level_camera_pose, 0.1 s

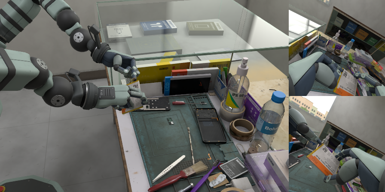R -36 451 555, 43 81 39, 89 -45 -6, 57, tips 12 5 104, 20 74 105, 5 74 105, -9 36 47. L -30 416 630, 41 31 -85, -83 -24 -49, 0, tips 18 -37 67, 15 -39 104, 5 -37 62, -8 -34 56. Camera 620, 0 61 79, 100 0 0
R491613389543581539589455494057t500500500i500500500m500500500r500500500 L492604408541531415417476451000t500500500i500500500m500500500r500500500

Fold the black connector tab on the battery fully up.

R491613389543581539589455494042t503534494i500482499m500484498 L492604409i499500500m499500500
